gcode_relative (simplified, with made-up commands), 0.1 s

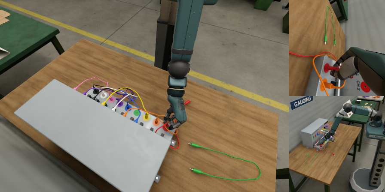R 695 145 901, 37 -34 -86, 68 74 0, 5, tips 15 33 124, 16 60 126, 7 45 63. Camera 929 135 1447, -51 -20 -83, -35 94 -1

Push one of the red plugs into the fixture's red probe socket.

G91 G1 X-0.1 Y0.0 Z0.4 A-0.2 B0.1 C-0.2 S0.0
M100 (thumb) 0.0 2.4 0.0
M100 (index) 0.5 -4.6 -0.5
M100 (middle) 0.0 -1.0 5.5
